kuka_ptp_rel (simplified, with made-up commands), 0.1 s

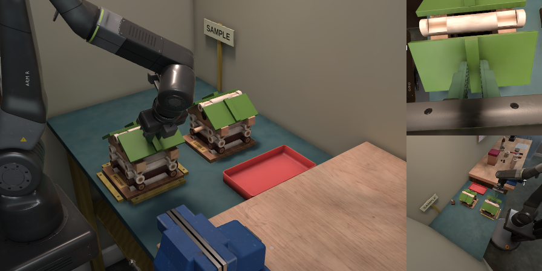R joints 24 20 101 34 75 -124, 379 -70 167, 4 57 -82, 100 -6 0, 15. Torso joints 447. Base. Camera -93 -884 743, 52 67 -52, 79 -62 -1

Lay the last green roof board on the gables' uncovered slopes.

PTP_REL {A1 -0.49, A2 0.39, A3 0.39, A4 0.28, A5 -0.87, A6 -0.09}
GRIP(0.0)
